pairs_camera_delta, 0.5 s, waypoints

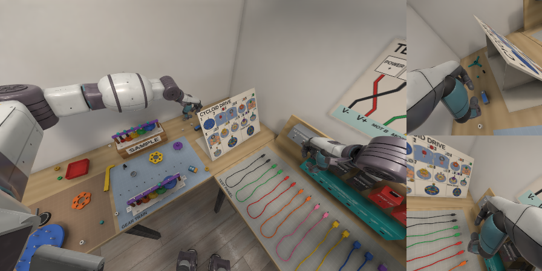R 424 107 560, 0 64 76, 14 -76 64, 11, tips 24 36 133, 26 80 135, 9 54 93. L -62 -120 828, -1 65 76, -70 54 -47, 10, tips 24 -36 133, 26 -80 135, 9 -54 93. Base. Head 9 50. Camera 708, 0 -64 -76

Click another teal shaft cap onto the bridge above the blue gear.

R: position x=+0 y=-1 z=-1 rotation rx=+0.1 ry=-0.1 rz=+0.0 grip=+1 thumb thumb_x=+0 thumb_y=+0 thumb_z=+0 index index_x=+0 index_y=+0 index_z=+0 middle middle_x=+0 middle_y=+0 middle_z=+0 | L: position x=+124 y=-55 z=+129 rotation rx=+0.1 ry=+8.6 rz=+9.7 grip=-1 thumb thumb_x=+0 thumb_y=+0 thumb_z=+0 index index_x=+0 index_y=+0 index_z=+0 middle middle_x=+0 middle_y=+0 middle_z=+0 | base forward=+0 left=+0 turn_left=+0.0
